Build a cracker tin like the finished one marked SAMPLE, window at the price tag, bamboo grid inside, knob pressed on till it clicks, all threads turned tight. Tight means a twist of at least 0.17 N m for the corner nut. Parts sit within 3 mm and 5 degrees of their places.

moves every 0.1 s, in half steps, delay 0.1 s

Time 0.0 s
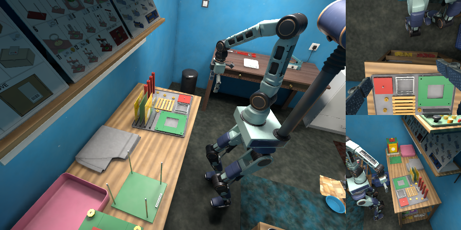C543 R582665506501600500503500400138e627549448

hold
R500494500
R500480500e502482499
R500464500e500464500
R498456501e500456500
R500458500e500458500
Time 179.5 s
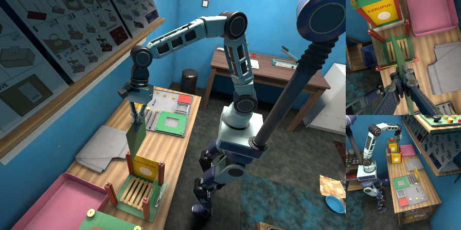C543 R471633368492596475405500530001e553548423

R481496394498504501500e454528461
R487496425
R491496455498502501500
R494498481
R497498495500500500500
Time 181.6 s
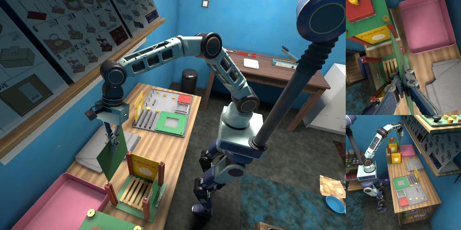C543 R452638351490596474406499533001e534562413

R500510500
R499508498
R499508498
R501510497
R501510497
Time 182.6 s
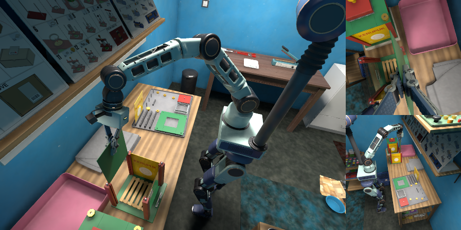C543 R452641350490596474406499533001e534563413

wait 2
R500496500500498500500
R500494500
R502498499
R502504499
R500506500
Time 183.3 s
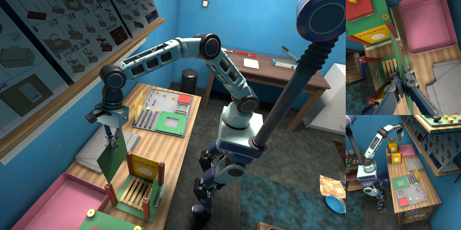C543 R452641350490596474405499532001e534563413

R500506500
R500508500
R500498500
R499498503
hold
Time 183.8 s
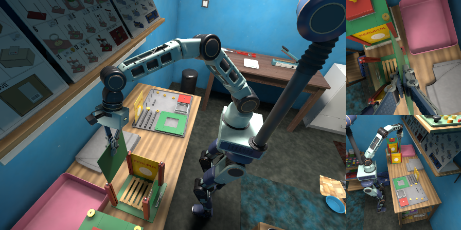C543 R452641350490596475405498532001e534563412

hold
hold
hold
hold
R500496500500498500500
R499494498
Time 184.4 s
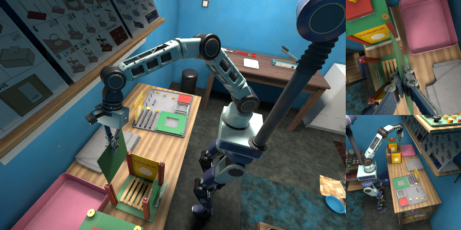C543 R452641350490596474405499532001e534563413

R500500500
R500508500
R500510500
R500498500
hold
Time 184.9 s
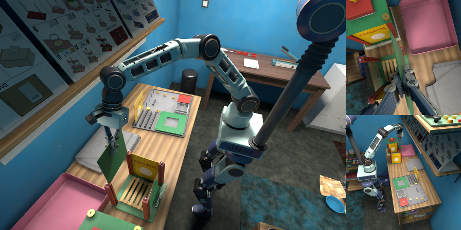C543 R452641350490596475405498531001e533563412

hold
hold
hold
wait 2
R500496500
R500494500
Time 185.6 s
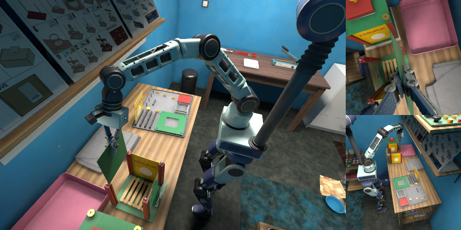C543 R452641350490596474405499531001e533563412

R502498499501498502500
R500506500
R500510500500500500500
R500510500
R500498500
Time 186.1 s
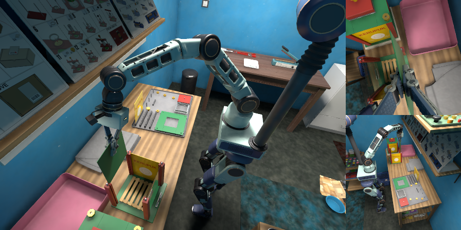C543 R452641350490596475405498530001e533563412

R499498503
hold
hold
hold
hold
hold
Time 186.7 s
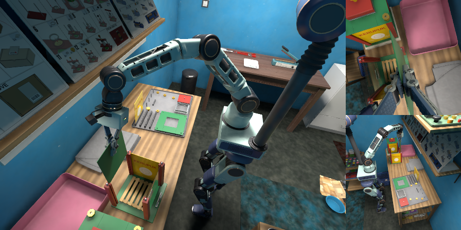C543 R452641350490596475405498531001e534563412

R500496500500502500500
R502496499500504500500
R503494501499504498500
R501498502
R498502501
R500508500
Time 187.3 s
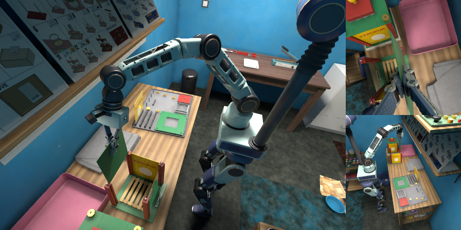C543 R452641350490596474406499533001e534563412

R500508500
R500498500
hold
hold
hold
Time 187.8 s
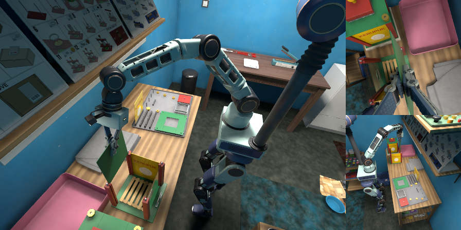C543 R452641350490596474406499533001e533563412

hold
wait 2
R501496502
R501494502
R501498502
R500504500
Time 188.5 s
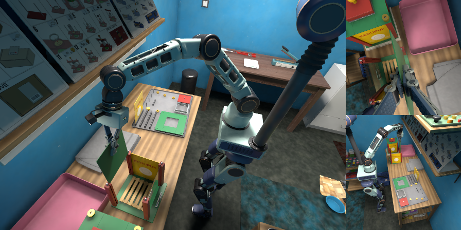C543 R452641350490596474406499533001e534563412

R500508500
R500510500
R500498500
hold
hold
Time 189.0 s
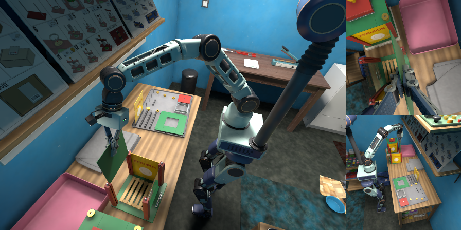C543 R452641350490596474406499533001e534563412

hold
hold
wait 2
R501498502501498502500
R500496500501496502500
R500494500
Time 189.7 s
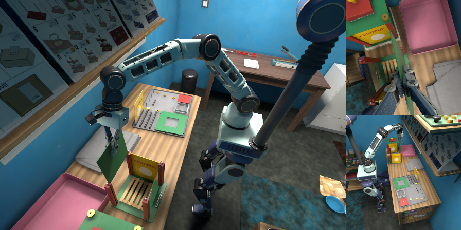C543 R452641350490596475405498532001e534563412

R500496500500498500500
R500502500
R500508500
R500510500
R500498500
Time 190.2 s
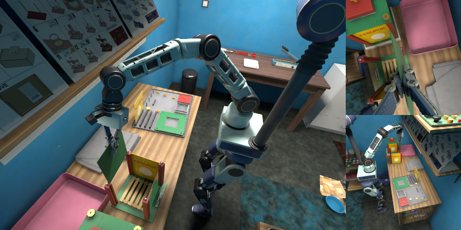C543 R452642350490596475405498531001e533563412

hold
hold
hold
hold
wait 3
R500496500500502500500
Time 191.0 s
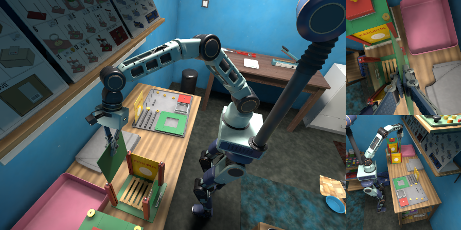C543 R452641350490596474405498531001e534563412

R499496498500504500500
R501498497499506498500
hold
R500502500500502500500
R500502500500502500500
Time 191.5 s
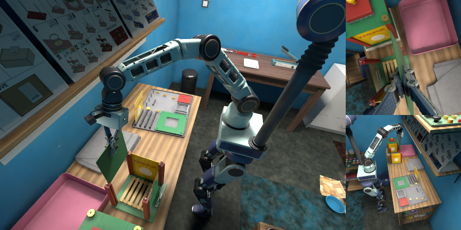C543 R452641349490596474406499534001e534563411

R500502500
hold
R500502500500498500500
hold
hold
